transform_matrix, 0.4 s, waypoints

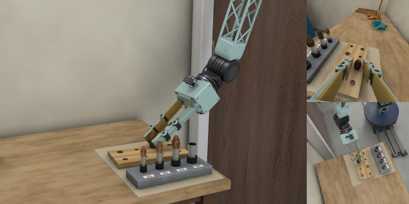R 741 -598 830, 80 7 -60, 9 -100 0, 39. Camera 1323 561 1311, -43 -86 -27, -90 44 1
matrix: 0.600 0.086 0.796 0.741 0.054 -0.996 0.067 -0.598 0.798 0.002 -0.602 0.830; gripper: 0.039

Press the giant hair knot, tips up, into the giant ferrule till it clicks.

matrix: 0.600 0.086 0.796 0.741 0.053 -0.996 0.067 -0.597 0.799 0.002 -0.602 0.830; gripper: 0.000
